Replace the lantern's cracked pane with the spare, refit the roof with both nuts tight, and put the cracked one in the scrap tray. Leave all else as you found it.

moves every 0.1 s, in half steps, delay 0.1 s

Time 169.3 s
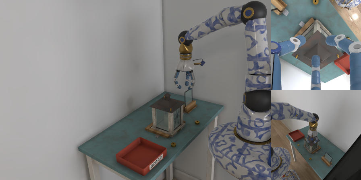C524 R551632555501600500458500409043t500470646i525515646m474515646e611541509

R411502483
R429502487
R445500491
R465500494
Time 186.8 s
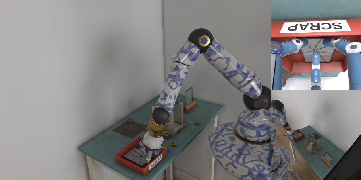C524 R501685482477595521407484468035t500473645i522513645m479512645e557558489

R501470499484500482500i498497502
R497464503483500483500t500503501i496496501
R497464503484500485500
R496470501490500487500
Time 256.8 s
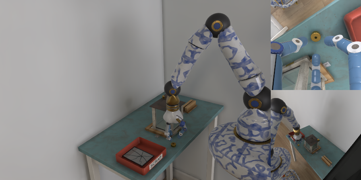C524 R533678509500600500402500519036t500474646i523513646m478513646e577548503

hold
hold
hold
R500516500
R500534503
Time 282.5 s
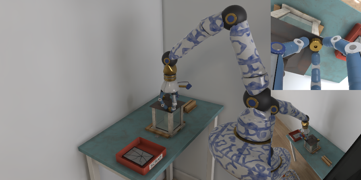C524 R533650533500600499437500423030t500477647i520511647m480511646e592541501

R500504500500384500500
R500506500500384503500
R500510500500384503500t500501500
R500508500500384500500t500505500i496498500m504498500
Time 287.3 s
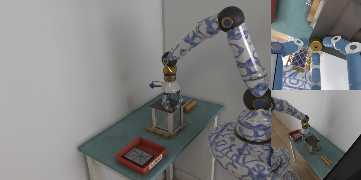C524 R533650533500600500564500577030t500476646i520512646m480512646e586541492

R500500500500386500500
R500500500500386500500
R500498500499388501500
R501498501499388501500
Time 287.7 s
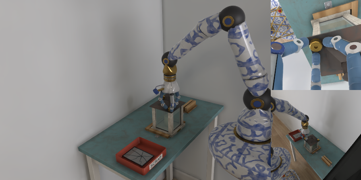C524 R533650533500600500472500596030t500476646i520512646m480512646e588541495

R500500500500386500500
R500500500500386500500
R500500500500388500500
R500500500500386500500
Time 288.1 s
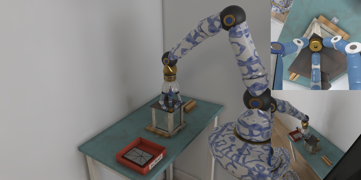C524 R533650533500600500409500541030t500476646i520512646m480512646e589541497

R500504500500386500500
R500506500499386501500
R501508501499386501500
R501508501500386500500t500504500i497498500m504497500
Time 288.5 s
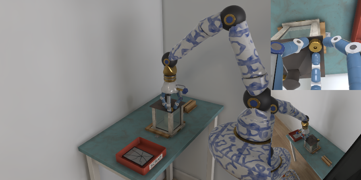C524 R533651533500600500406500466030t500476646i520512646m480512646e590541499

R500504500500388500500
R500500500500412500500i497498500
R500500500500460500500t500504500i496498500m504498500
R500500500t500504500m504498500
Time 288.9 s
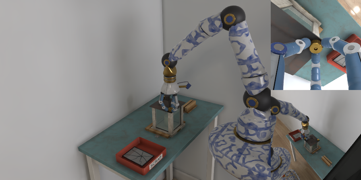C524 R533652533500600500451500413023t500480646i517510646m483509647e591542502

Ri496498500m501500500
Rt500503499i496498498m505497498
R500500500500500500500t500511495i486492492m515491491
Rt500518490i478487485m524486484
Rt500520489i475485483m526485482
R500498500500522500500
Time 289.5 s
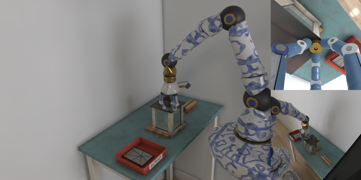C524 R533652533500600500452500412017t500483646i515509646m486508646e591542502

R501498499500564500500i476486484m524486483
R501498499500590500500
R501498499500598500500
R501498499500600500500
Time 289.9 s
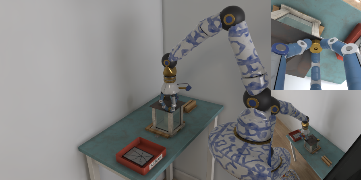C524 R533652533500600500416500446017t500483646i514509646m486508646e590541500

R501498499500600500500
R501498499500600500500
R501498499500600497500
R501498499499600499500
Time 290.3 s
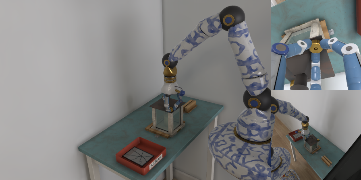C524 R533652533499600500400499509017t500483646i514509646m486508646e589541498

R500498497500598500500i477485484
R500498497500600500500
R499498499500600500500
R499498499501590499500
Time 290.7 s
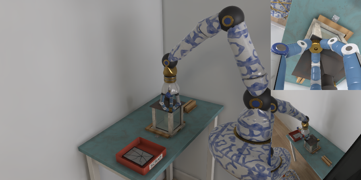C524 R533652533500600500434500576017t500483646i514509646m486508646e587541496

R499498499501570499500
R499498499500556500500
R499498499500552500500
R499498499500552500500
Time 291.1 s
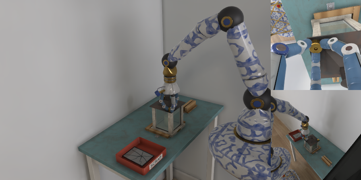C524 R533652533500600500486500599017t500483646i514509646m486508646e586541495

R499498499500550500500
R499498499500550500500
R499498499500552500500
R499498499501552501500
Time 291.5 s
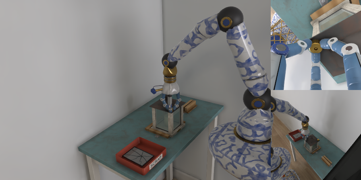C524 R533652533500600500525500597017t500483646i514509646m486508646e585541494

R499498499501552501500t500519489i477484484
R499498499500552500500
R499498499499552499500
R499498499500552500500
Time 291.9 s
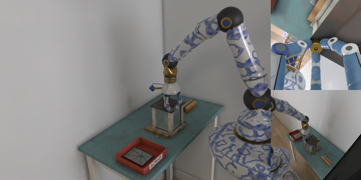C524 R533652533500600500561500579016t500483646i514509646m487508646e585541492

R499498499501552499500
R500498500500552500500
R499498501500550500500
R499498501500552500500
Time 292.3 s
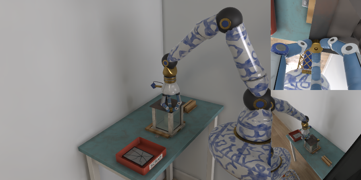C524 R533652532500600500587500549017t500483646i515508646m487508646e584542491

R500498500500552500500
R500498500500552500500
R500498500500552500500t500514493i482490489m515487490
R500498500501552499500t500513493i482493490m513485490
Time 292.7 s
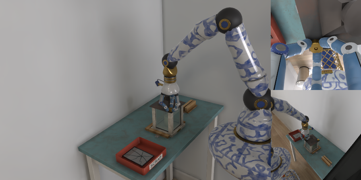C524 R533652532500600500600500507017t500483645i516505646m489511646e583542489

R500498500501552499500t500513494i481495490
R500498500500552500500m512483490
R500498500500552500500
R500498500500552500500i480496490m512483490
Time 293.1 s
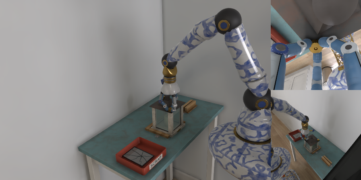C524 R533652532500600500596500472017t500483646i516505646m488511646e582542488

R500498500500552500500t500515492i479496489m513482489
R500498500500540500500t500517491i476495487m515480487
R500498500500518500500t500519490i474494485m518478485
Rt500520489i473494484m519477483
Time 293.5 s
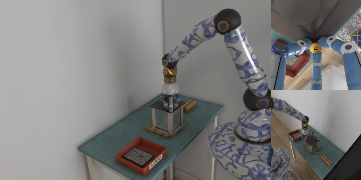C524 R533652532500600500580500440017t500483646i516505645m488511646e581542487

R500500500m518477483
Ri473495484m518476483
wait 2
Rt501520489i472496485m517475483
Rt501518491i475493486m519478484
Rt500508496i489497495m508489494
Rt500499500i501500500m500500501
Rt500499500i501501500m499500500
Rt500499500i501501500m498501500
Rt500498500i501502500m497500500
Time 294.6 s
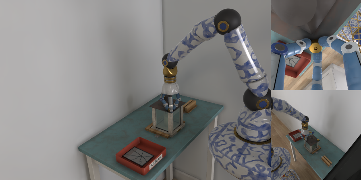C524 R533652532500600500579500439021t500481646i518505646m487512646e581542487

Rt500497500i502502500m496501500
hold
Rm497501500
Rm497501500
hold
